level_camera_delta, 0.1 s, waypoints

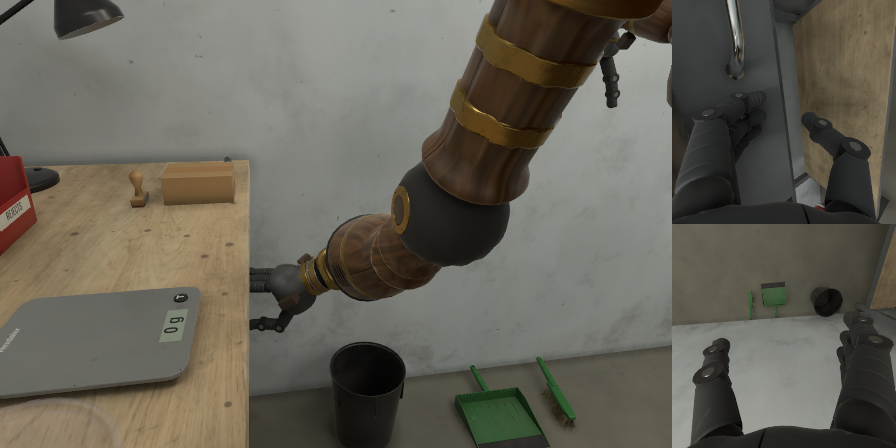R 506 131 915, 0 100 0, -98 0 -18, 126, tips 0 -75 145, 23 74 147, 0 74 147, -23 74 147. L -155 478 653, -82 56 15, 55 83 -10, 41, tips 0 30 144, 23 -28 146, 0 -28 147, -23 -35 148. Camera 585, 1 42 91, 100 -2 0

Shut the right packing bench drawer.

R500500500 L492499499500500500499t500500500i500500500m500501500r500507498
